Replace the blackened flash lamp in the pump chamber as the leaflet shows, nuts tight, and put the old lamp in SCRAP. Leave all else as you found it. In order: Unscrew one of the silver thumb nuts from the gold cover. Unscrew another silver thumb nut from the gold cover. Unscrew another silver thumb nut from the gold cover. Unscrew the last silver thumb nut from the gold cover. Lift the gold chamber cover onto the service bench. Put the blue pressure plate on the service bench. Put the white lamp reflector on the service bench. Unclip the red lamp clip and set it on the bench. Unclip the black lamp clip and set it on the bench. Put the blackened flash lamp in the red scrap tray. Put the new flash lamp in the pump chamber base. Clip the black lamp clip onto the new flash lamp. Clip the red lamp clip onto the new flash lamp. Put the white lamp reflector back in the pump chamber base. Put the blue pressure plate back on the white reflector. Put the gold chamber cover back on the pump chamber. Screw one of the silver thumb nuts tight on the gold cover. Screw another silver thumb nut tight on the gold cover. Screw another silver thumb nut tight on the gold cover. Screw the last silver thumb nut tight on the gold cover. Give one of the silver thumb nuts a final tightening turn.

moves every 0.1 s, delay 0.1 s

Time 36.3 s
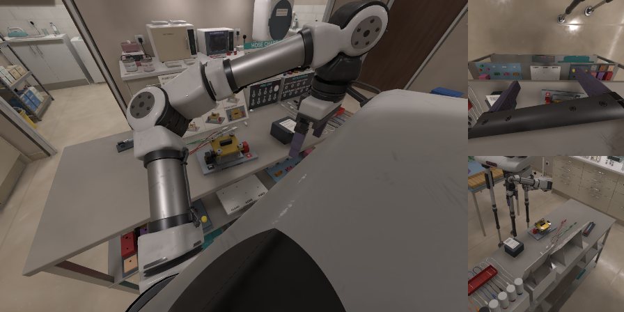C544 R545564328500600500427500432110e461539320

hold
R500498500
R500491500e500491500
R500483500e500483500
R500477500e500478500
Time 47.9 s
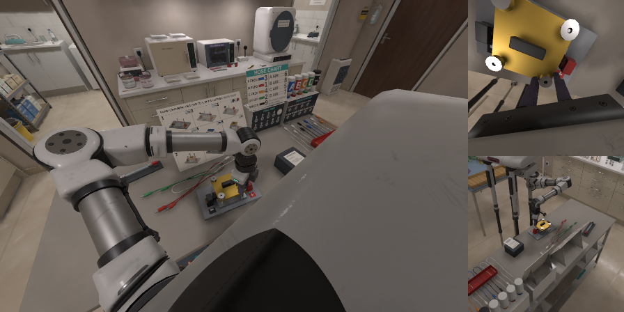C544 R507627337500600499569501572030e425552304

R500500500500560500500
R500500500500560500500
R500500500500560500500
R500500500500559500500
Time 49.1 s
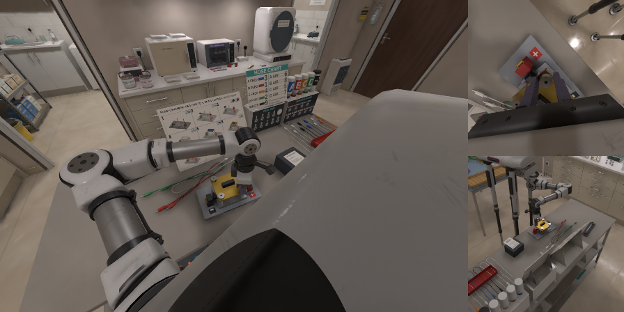C544 R507626337500600499459499409030e422567306

R500500500500560500500
R500500500500560500500
R501500500500560500500
R500500500500555500500
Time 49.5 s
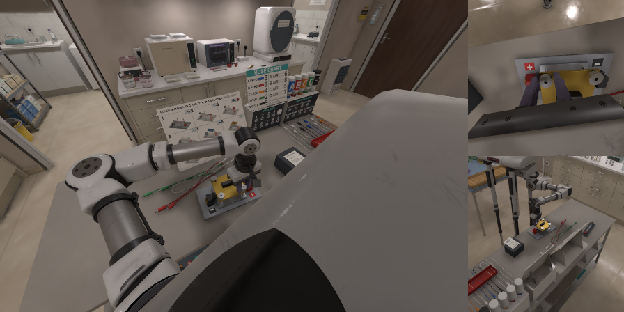C544 R507626337500600499406500465030e422571306

R500500500500535500500e500508501
hold
hold
hold
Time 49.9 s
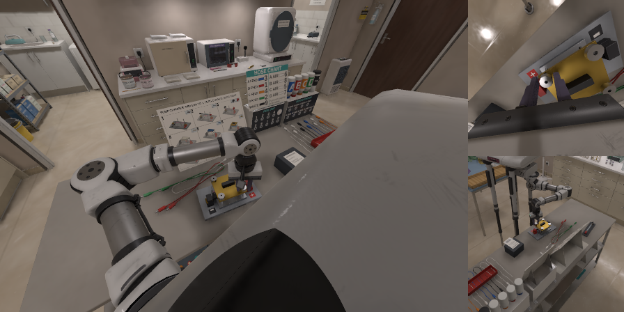C544 R507627337500600499400500495030e422573306

R500500500501499500488
R500500500500497500500
R500500500500487500500
R500500500500475500500
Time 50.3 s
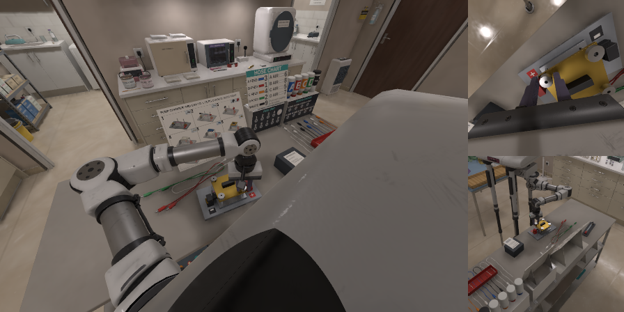C544 R507627337500600500402500482025e422573306

R500500500500460500500
R500500500500447500500
R500500500500441500500
R500500500500440500500
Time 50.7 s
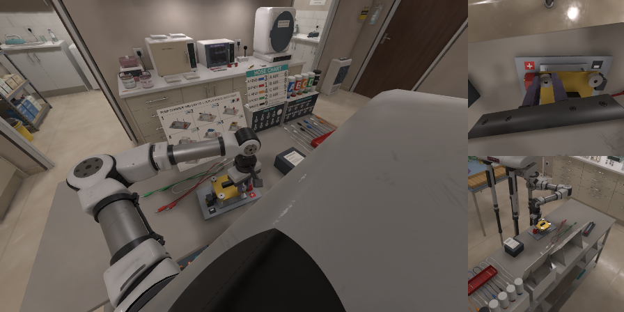C544 R507627337499600500444499417023e422570306

R500500500500440499500
R500500500500440499500
R500500500500440500500
R500500500500441500500
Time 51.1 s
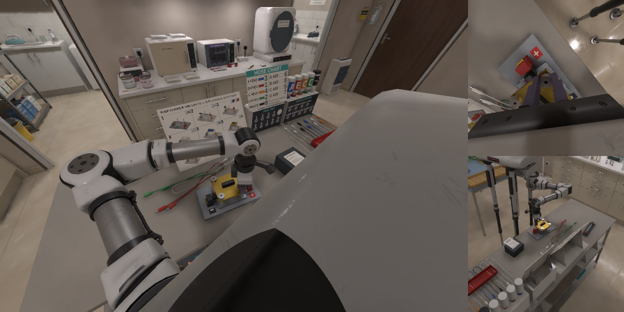C544 R507627337500600500519500402023e423565305

R500500500500441500500
R500500500500440500500
R500500500500440500500
R500500500500440500500
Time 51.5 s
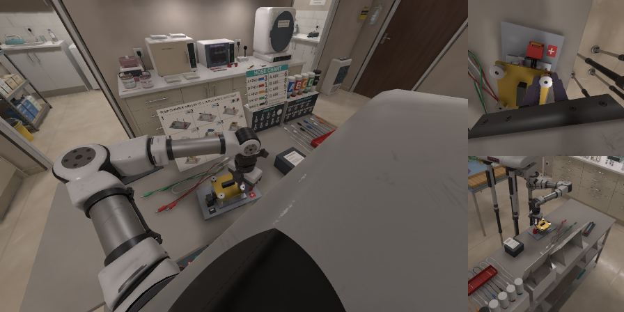C544 R507627337500600500588500453023e423561305

R500500500500440500500
R500500500500440500500
R500500500500440500500e501491498
R500500500500441500500
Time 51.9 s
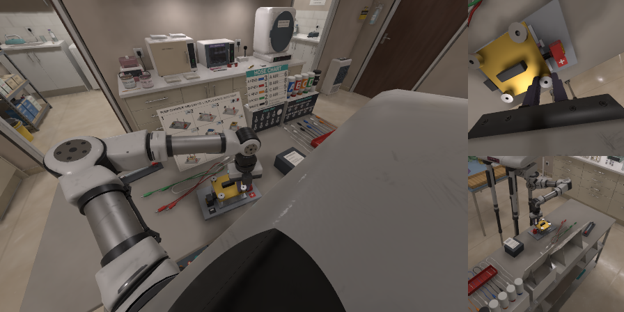C544 R507626337500600500592501540023e424555304

R500500500500441500500
R500500500500440500500
R500500500500440500500
R500500500500444500500
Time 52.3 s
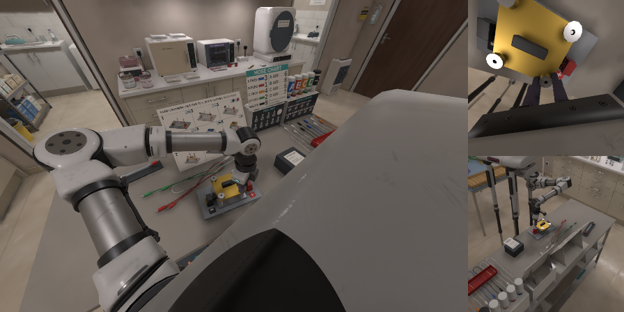C544 R507626337500600500516500599023e426549303

R500500500500465500500
hold
R500500500500498500500
hold
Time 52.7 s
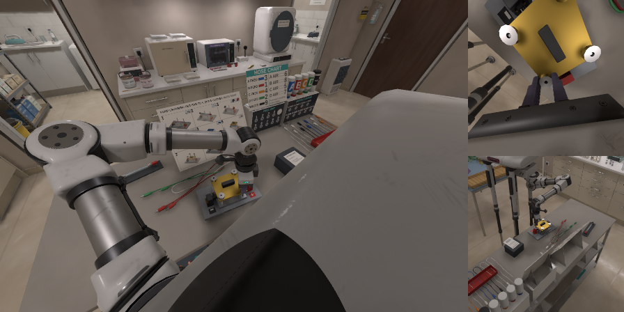C544 R507626337500600500495500600023e426546302

hold
R500500500500501500510
R500500500500503500507
R500500500500513500500
R500500500500525500500
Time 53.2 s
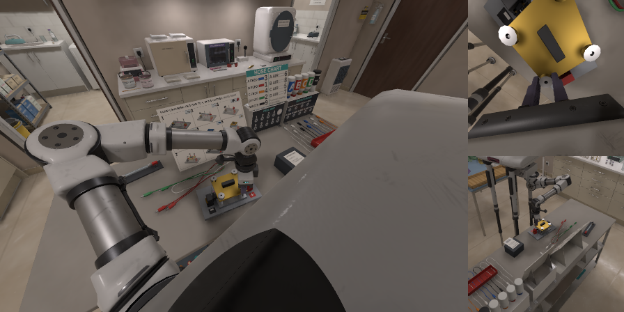C544 R507626337500600500504500600030e426547303

R500500500500541500500
R500500500500553500500e495516503
R500500500500558500500
R500500500500559500500
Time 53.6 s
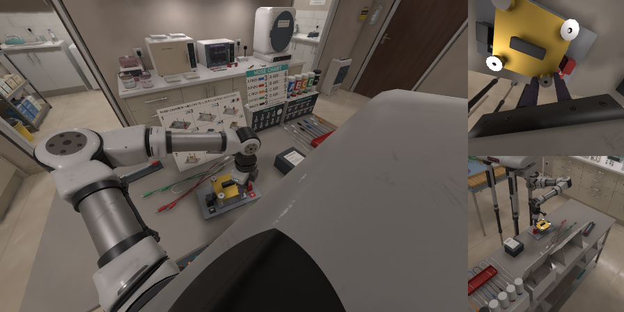C544 R507627337500600499569501572030e425553304

R500500500501560500500
R500500500501560500500e498515502
R500501500500560500500
R500500500500560500500
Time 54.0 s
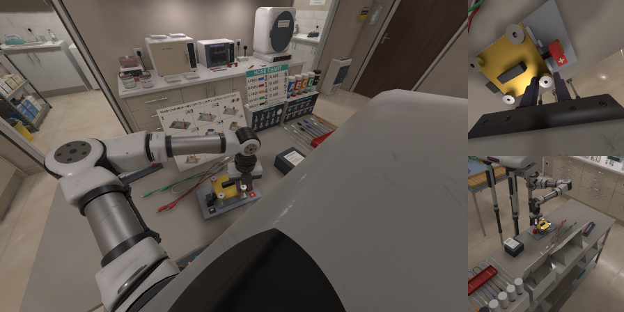C544 R507626337500600500598500480030e423559304

R500500500500559500500
R500500500500559500500
R500500500500560500500e499513502
R500500500500560500500
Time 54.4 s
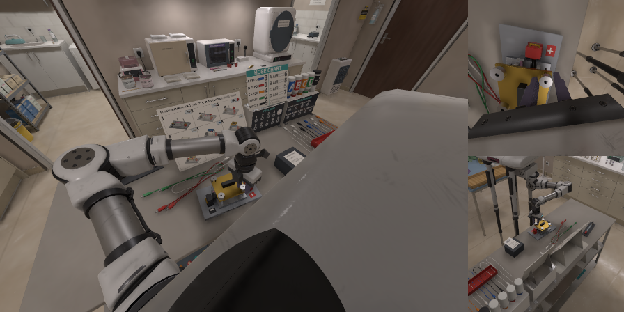C544 R507626337500600499545499411030e423564305

R500500500500560500500
R501500500501560500500
R500500500501560500500e500510501
R500500500500559501500
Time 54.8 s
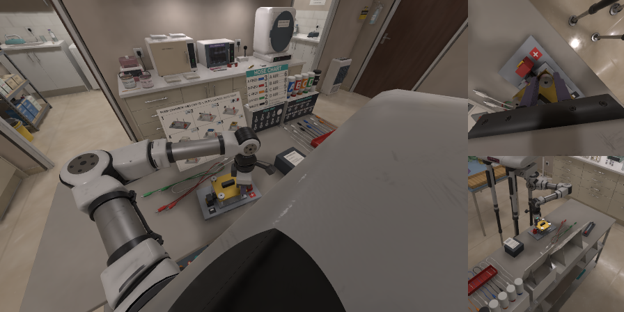C544 R507626337500600500469500405030e422568305

R500500500500559501500
R500500500500560500500
R500500500500560500500e500511501
R500500500500556500500
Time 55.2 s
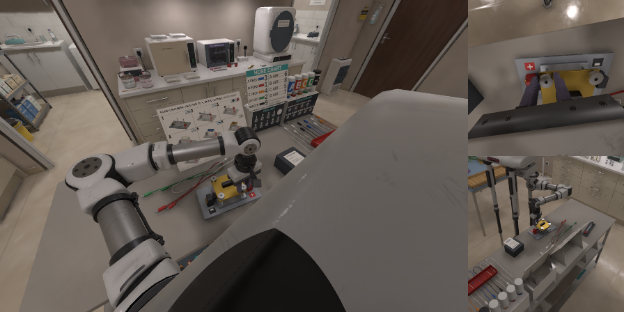C544 R507626337500600500406500465030e422571306

R500501500500535501500
hold
R500500500500502500500
hold
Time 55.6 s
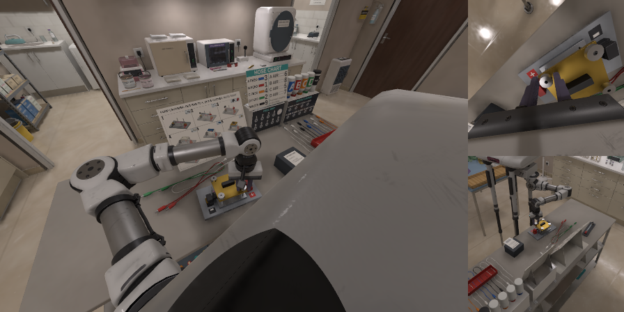C544 R507626337500600500400500496030e422572306

hold
R500500500500499500488
R500500500500497500500
R500500500500487500500
R500500500500474500500
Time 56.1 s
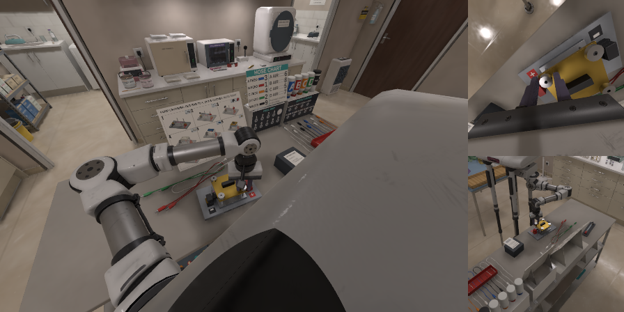C544 R507626337500600500400500491023e422572306

R500500500500459500500
R500500500500447500500
R500500500500442500500
R500500500500440500500
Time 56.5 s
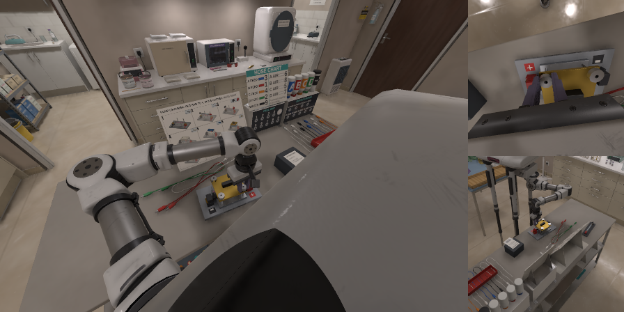C544 R507626337500600500427499432022e422569306

R500500500500440500500
R500500500500440500500e499495499
R500500500500440500500
R500500500500440500500
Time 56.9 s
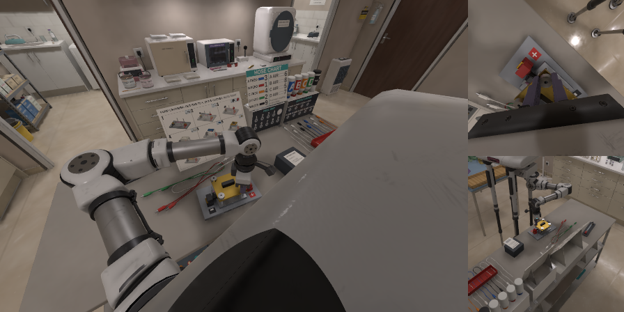C544 R507626337499600500507500400022e423566305

R500500500500440500500
R500500500500441500500
R500500500500441500500
R500500500500440500500
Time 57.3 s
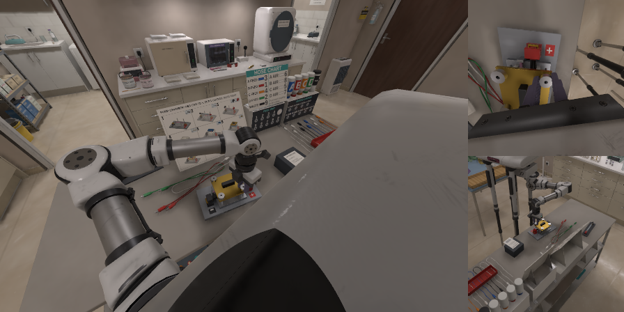C544 R507626337499600499588500453022e423561305

R500500500500440500500
R500500500500440500500
R500500500500440500500
R500500500500440500500
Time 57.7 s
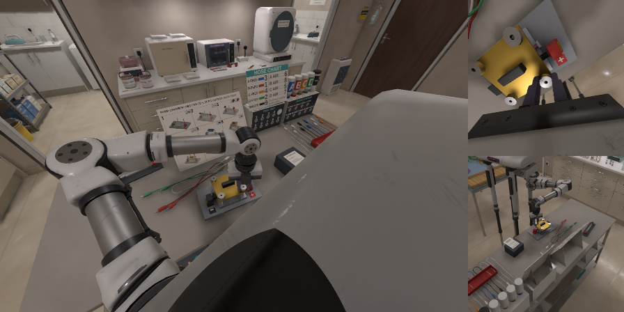C544 R507626337500600499592501540022e424555304

R500500500500440500500e502489498
R500500500500441500500
R500500500500441500500
R500500500500444500500
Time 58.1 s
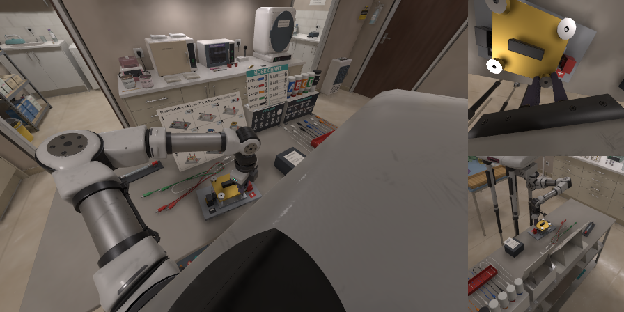C544 R507626337500600499537501593022e425549303

R500500500500465500500
R500500500500488500500
R500500500500498500500
hold
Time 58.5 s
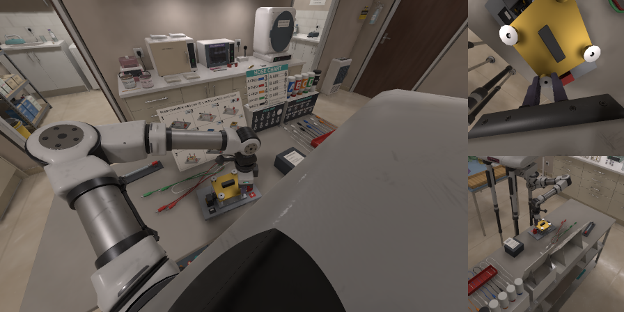C544 R507626337500600499495501600022e426547302

R500500500500500500510
R500500500500501500508
R500500500500504500500
R500500500500517500500
R500500500500532500500
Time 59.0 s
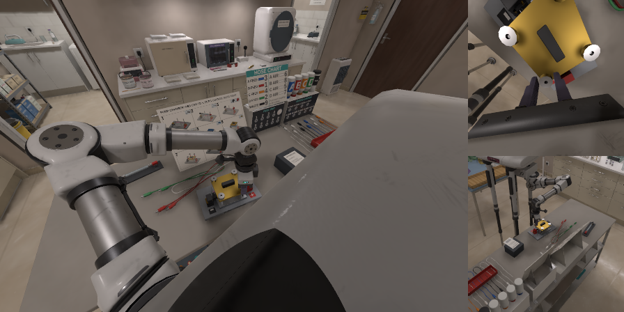C544 R507626337500600499513501599030e426548303

R500500500500546500500
R500500500500555500500e496517503
R500500500500559500500
R500500500501560500500
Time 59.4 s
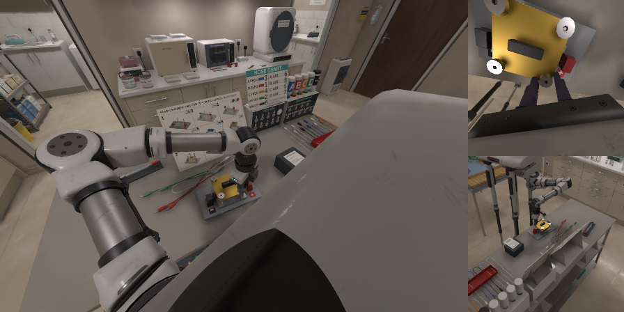C544 R507626337500600499575501567030e424554304

R500500500501560500500
R500500500500559500500
R500500500500559500500e499516503
R500500500500560500500
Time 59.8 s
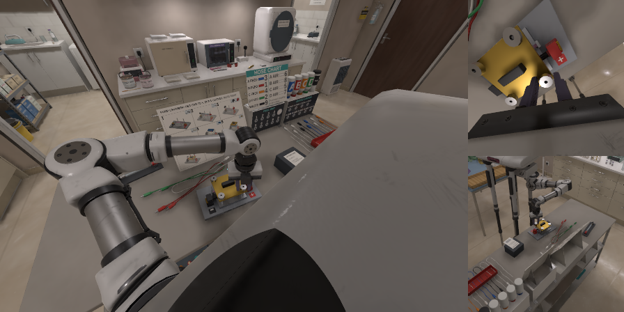C544 R507626337500600500596500473030e423559304

R501500500500560500500
R500500500500560500500
R500500500500560500500
R500500500500559500500
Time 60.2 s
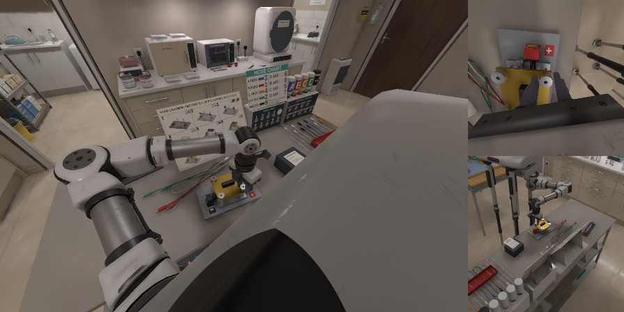C544 R507626337500600499548500412030e423564305

R500500500500559500500e500512502
R500501500500560500500
R500501500500560500500
R500500500501560500500
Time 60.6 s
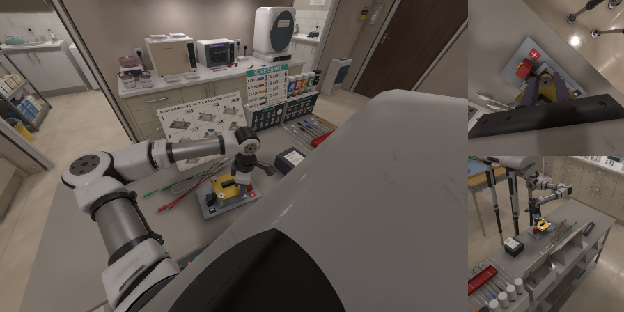C544 R507626337500600499462499408030e422568306

R500500500501560500500
R500500500500560501500e501508502
R500500500500559501500
R500500500500559500500
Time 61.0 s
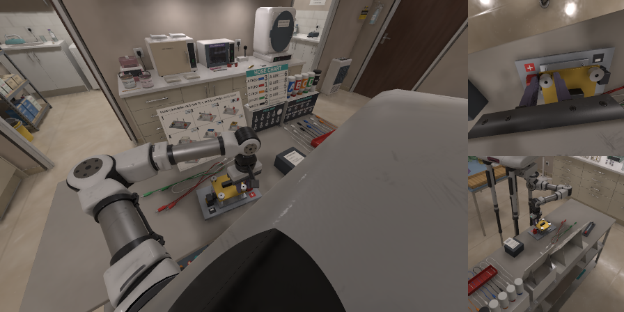C544 R507626337500600500402500483030e422571306

R500500500500560500500
R500500500500556500500e501507501
R500500500500535500500
R500500500
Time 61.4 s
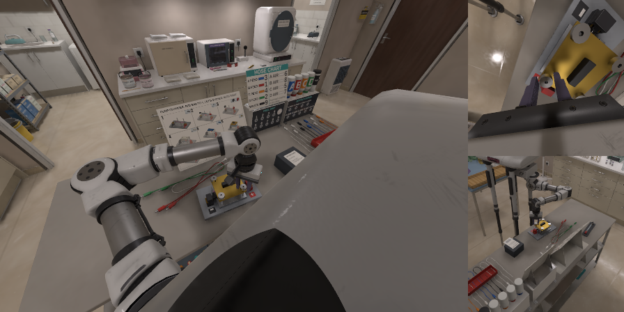C544 R507625337500600500410500545030e422574306

hold
R500500500500500501500
hold
R500500500500500500487
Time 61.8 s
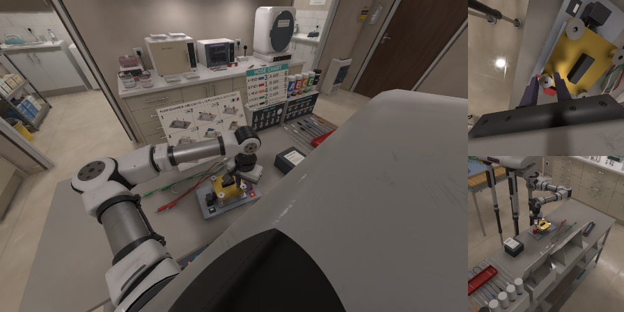C544 R507625337499600500411500546030e423573306

hold
R500500500500496500500
R500500500500483500500
R500500500500468500500
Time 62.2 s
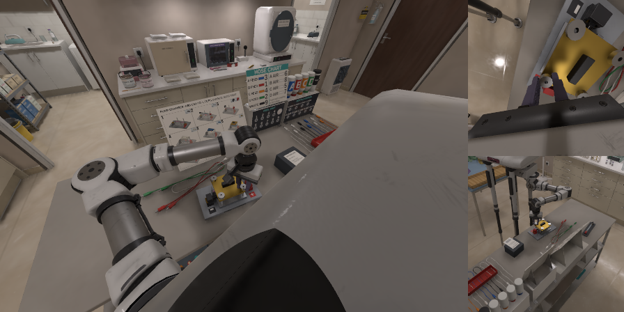C544 R507625337500600500407500536024e422573306

R500500500500454500500
R500500500500444500500e500496500
R500499500500441500500
R500499500500440500500
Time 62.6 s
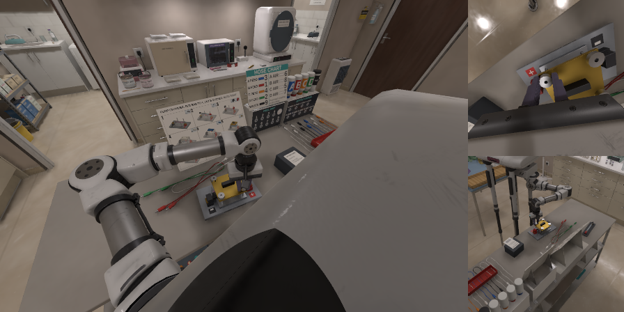C544 R507626337499600500413499450024e422571306

R500499500500440500500
R500499500500440500500
R500499500500440500500
R500499500500440500500
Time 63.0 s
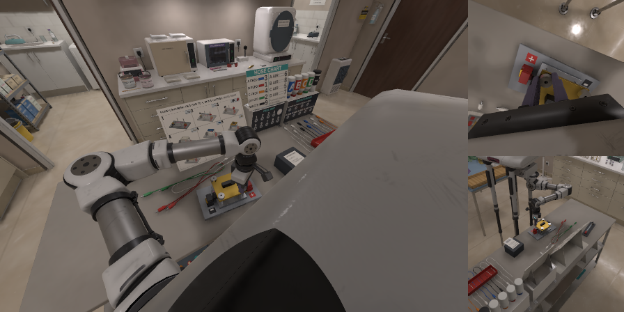C544 R507626337499600499474499403024e423567306

R500499500500441500500
R500499500501441500500e500494499
R500498500501440500500
R500498500500440500500
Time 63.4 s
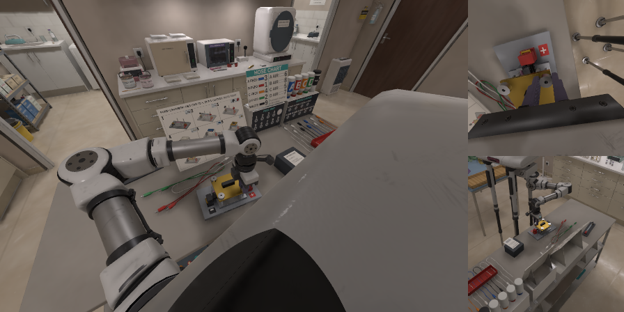C544 R507626337499600500559500419024e423564305

R500498500500440500500
R500498500500440500500
R500498500500440500500
R500498500500440500500
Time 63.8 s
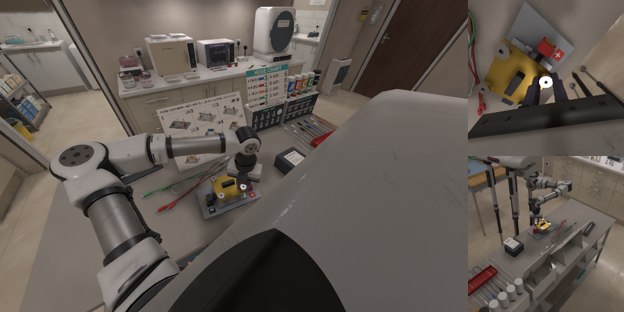C544 R507626337500600499600500507024e423559304

R500498500501441500500
R500498500501441500500
R500498500500440500500
R500499499499440500500
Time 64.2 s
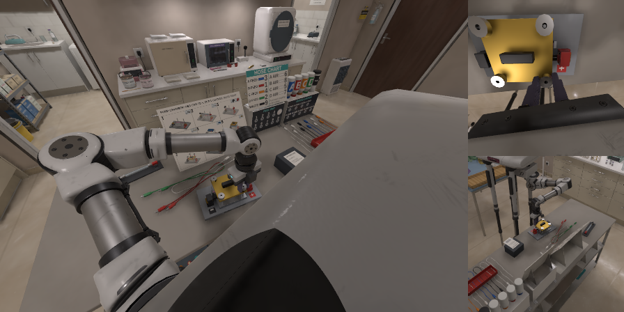C544 R507625337500600500557501583024e425552303

R500499500500440500500
R500499500500444500500
R500500500500465500500
hold
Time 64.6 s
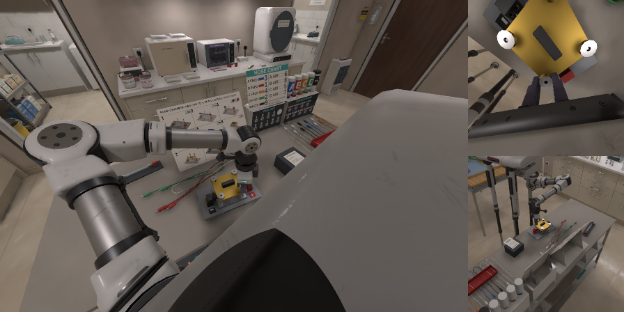C544 R507625337499600500497500600024e427545302

hold
hold
R501492501500505500500
R503484504500513500500
